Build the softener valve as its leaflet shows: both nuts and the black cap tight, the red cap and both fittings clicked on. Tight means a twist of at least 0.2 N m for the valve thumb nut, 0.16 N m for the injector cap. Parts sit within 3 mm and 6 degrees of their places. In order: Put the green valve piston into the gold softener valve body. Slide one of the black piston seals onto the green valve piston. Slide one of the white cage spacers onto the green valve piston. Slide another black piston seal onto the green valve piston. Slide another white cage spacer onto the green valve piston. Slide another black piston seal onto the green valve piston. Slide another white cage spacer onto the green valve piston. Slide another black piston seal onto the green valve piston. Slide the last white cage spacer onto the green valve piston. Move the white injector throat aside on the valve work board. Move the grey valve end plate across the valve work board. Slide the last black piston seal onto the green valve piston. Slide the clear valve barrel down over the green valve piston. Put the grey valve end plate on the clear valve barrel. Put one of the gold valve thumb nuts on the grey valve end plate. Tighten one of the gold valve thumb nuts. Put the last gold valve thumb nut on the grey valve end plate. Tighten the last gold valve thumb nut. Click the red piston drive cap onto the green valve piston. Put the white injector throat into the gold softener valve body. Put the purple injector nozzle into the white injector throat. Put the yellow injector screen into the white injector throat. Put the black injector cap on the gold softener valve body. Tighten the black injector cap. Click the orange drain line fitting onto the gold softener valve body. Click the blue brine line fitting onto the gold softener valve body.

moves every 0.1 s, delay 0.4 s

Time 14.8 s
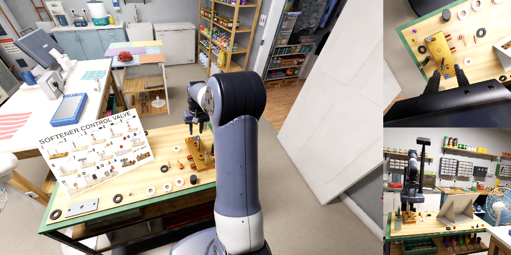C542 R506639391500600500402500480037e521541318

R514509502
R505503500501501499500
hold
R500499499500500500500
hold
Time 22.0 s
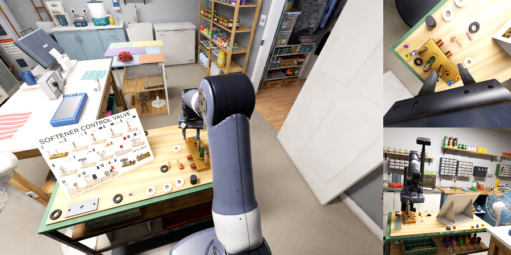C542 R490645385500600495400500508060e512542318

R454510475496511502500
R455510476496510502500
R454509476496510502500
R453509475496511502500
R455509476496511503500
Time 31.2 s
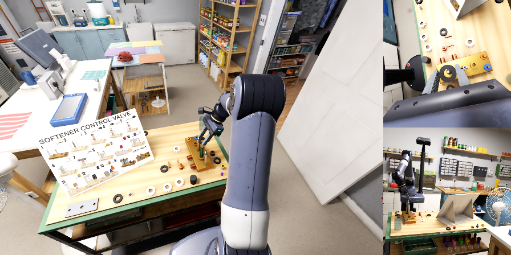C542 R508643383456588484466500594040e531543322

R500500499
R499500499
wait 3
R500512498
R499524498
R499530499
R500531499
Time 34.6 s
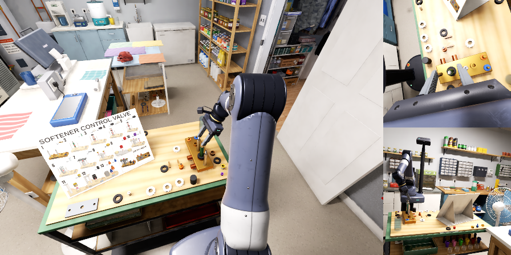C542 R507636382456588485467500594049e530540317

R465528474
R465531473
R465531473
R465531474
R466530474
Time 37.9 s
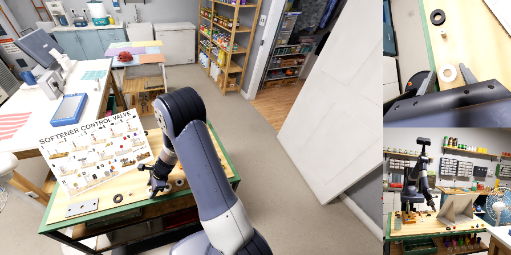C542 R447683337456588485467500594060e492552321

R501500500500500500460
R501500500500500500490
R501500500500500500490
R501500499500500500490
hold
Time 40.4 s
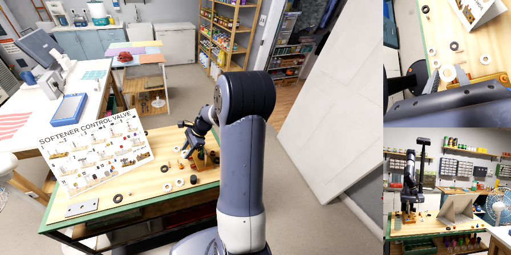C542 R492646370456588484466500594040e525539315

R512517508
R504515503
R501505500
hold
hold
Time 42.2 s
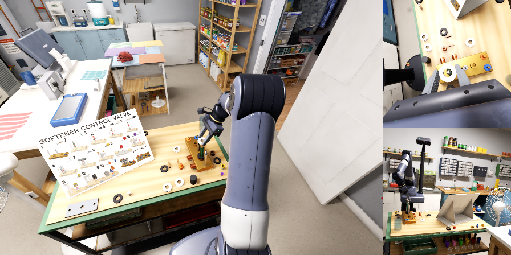C542 R508646383456588484466500594040e531545324

R501528499
R500524499
R500518499
R500512500
R501505500
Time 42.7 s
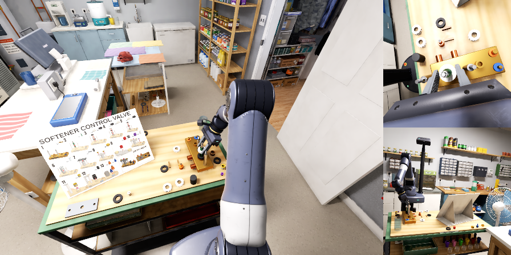C542 R508663383456588484466500594040e532552332

R501501499
hold
hold
R500501499500500500514
R500501499500500500508
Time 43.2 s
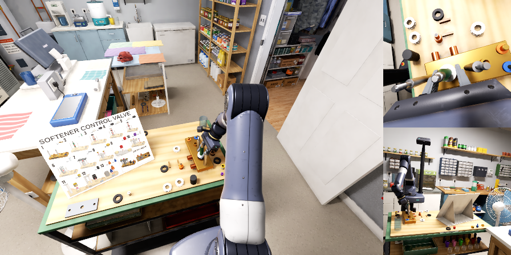C542 R508670383456588484466500594040e532555335

hold
hold
R501490499
R501474499
R500460499
R500451499
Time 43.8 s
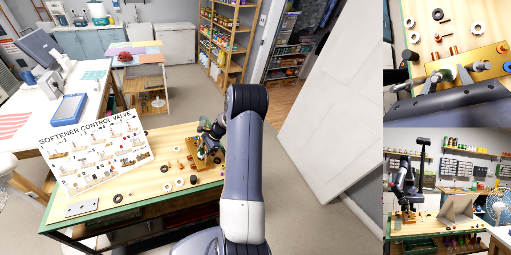C542 R508671383456588484466500594048e532555335

R500447499
R500445500
R499447499
R497448497
R486457491500500500512
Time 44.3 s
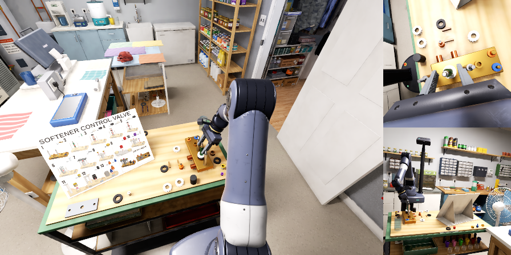C542 R508652383456588484466500594048e531545324

R470476483
R460496478
R457511476
R458520476
R459523476
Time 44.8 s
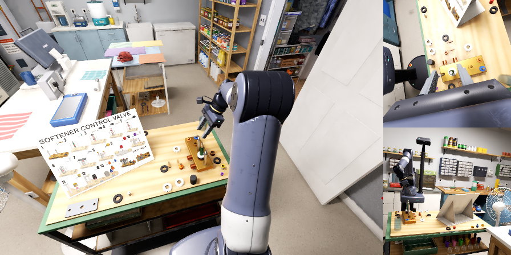C542 R504626380456589485466499594055e528536312

R460523477
R460523477
R459524477
R460523478
R459524477
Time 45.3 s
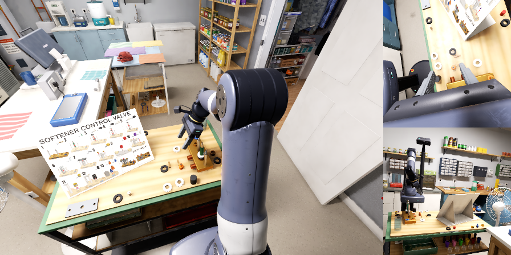C542 R480634367456589484466500594060e520535307

R460523478
R460523477
R460523477
R460523477
R459523478
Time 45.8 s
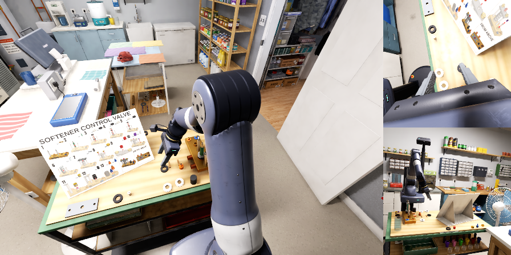C542 R458648354456589484466500594060e508537308

R459523478
R460523478
R460522478
R460522478
R463522480
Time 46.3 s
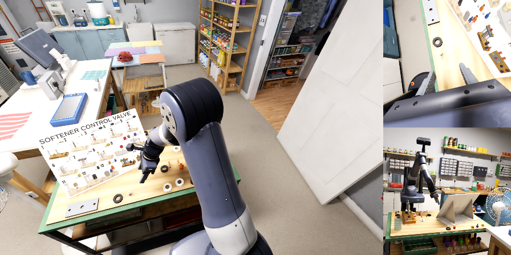C542 R435661341456589484466500594060e493544310

R470519484
R482513489
R494505496
hold
hold
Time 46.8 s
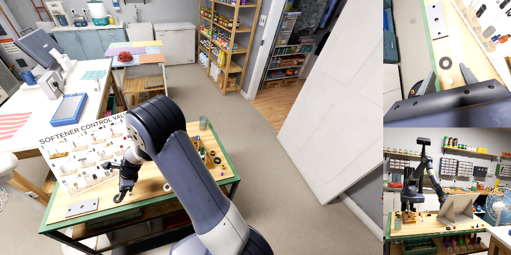C542 R414674329456589484466500594060e477553308

hold
hold
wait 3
R502505500
R502512499
R502513499
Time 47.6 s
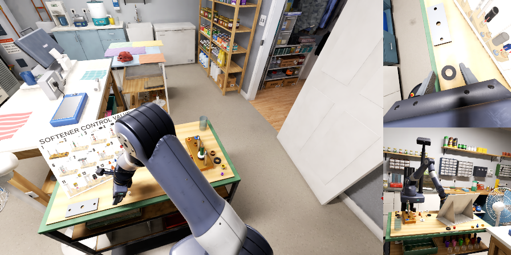C542 R411677327456588484466500594060e475555308

R501511500
R501506500
hold
hold
R501499499500500500460
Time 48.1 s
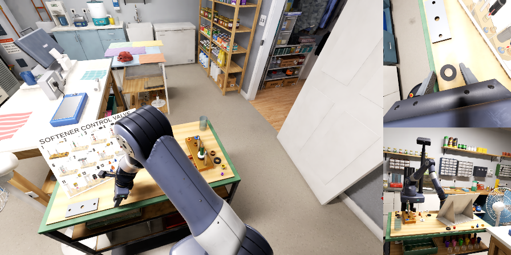C542 R411682327456588484466500594060e473558310

R501499499500500500460
R501499500500500500460
R501499500500500500460
R501499500500500500490
R501499499500500500490
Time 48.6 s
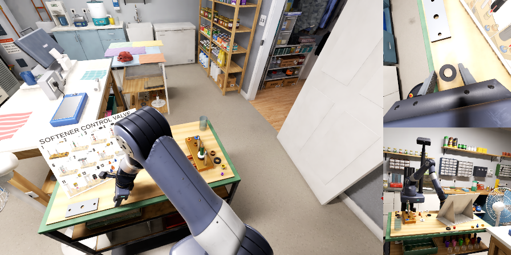C542 R411683327456588484466500594046e473558310

R501499499500500500490
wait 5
R501483500
R504468502
R518466509
R533474516
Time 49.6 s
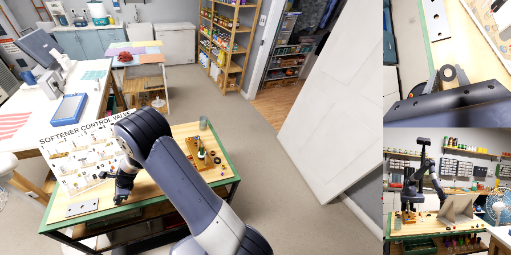C542 R411683327456588484466500594039e473558310

R541479521
R543483522
R545484523
R544485523
R544485523
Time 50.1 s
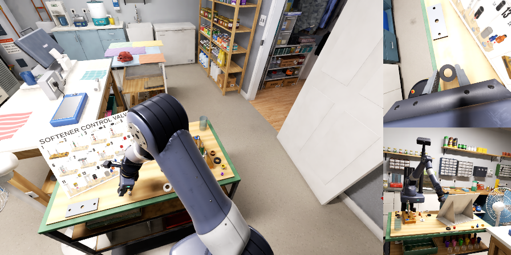C542 R422668334456588484466500594039e485547309

R544485523
R544485523500500500500
R544485523
R543485523
R543485523
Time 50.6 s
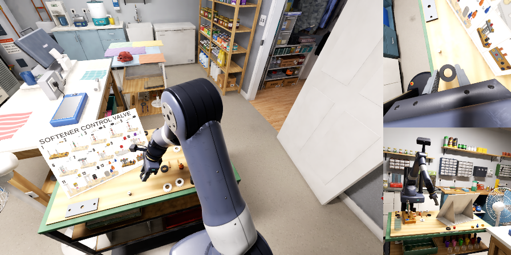C542 R446659347456588484466500594039e501541312

R545485524
R544485523
R543485523
R543485523
R544485523
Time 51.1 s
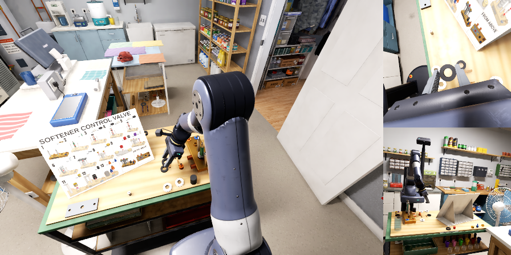C542 R470651361456588484466500594039e515539313

R544485523
R543485523
R542487522
R532498517
R519509510
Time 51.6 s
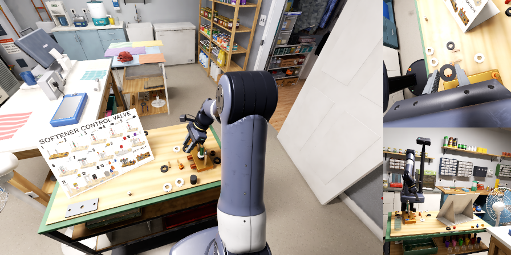C542 R494643375456588484466500594039e525539316

R508509504
hold
hold
hold
hold
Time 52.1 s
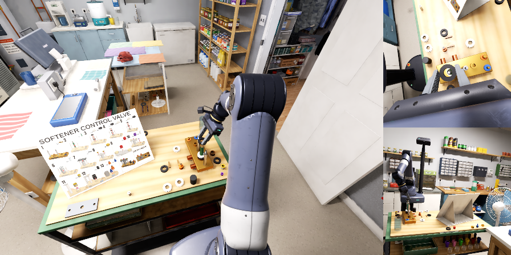C542 R508643383456588484466500594039e531543322

hold
R499500499
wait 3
R500513499
R500527499
R500533499
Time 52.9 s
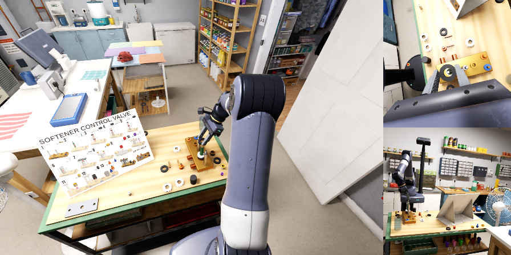C542 R508643383456588484466500594039e531543322

R501534499
R501534499
R501530499
R500523499
R500515499
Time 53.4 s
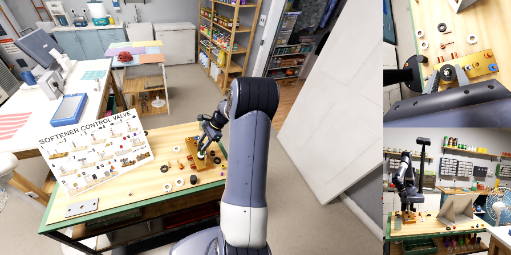C542 R508657383456588484466500594039e532549328

R500507499
hold
hold
R501502499500500499514
R501502499500500499509
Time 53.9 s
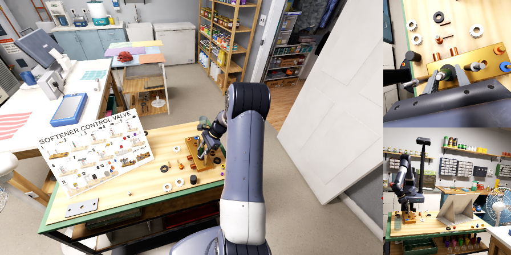C542 R508667383455588484466500594039e532554334

R500502499
hold
R500490499
R500474500
R500460499
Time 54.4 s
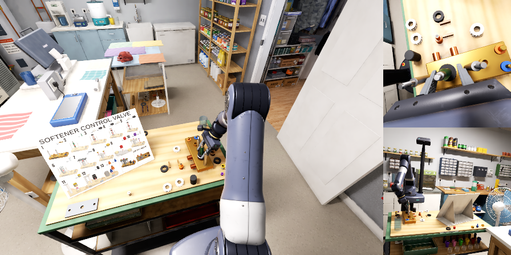C542 R508668383456588484466500594048e532554334

R500451499
R500449499
R500447499
R492458491500500501511
R479476480
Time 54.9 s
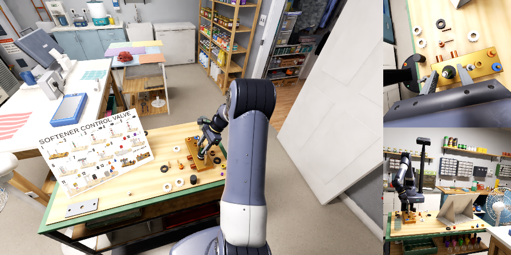C542 R508653383456589484466500594048e531547326

R470498472499500500500
R469517470
R471528471
R471533471
R471532473
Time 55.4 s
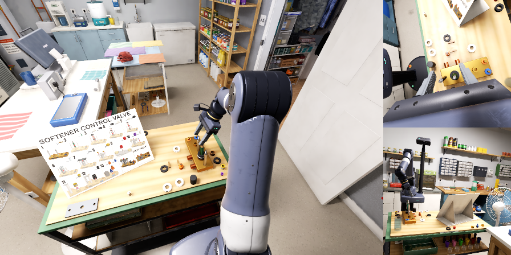C542 R500636375456588484466500594059e528537313

R471532472
R472532472
R472532472
R471533472
R471533472
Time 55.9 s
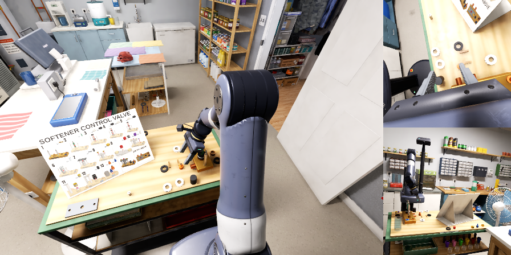C542 R484653359456588484466500594059e520538313

R475529476
R481525481
R488517487
R495507495
hold
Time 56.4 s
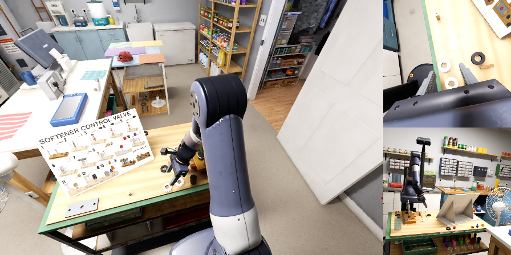C542 R468672344456588484466500594059e509544319

hold
R501499499
R502503500
R504510501
R504514501
R502513500
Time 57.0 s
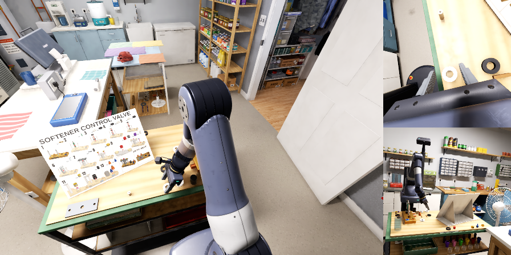C542 R465676341456588484466500594059e505546321

R501509500
R501504500
hold
hold
R501500499500500500460
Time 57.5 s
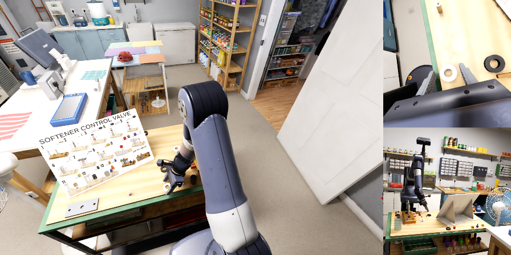C542 R466682341456588484466500594059e504551326

R501500499500500500460
R501499499500500500460
R500499500501500500460
R500499500501500500460
R501499499500500500500
R501500499
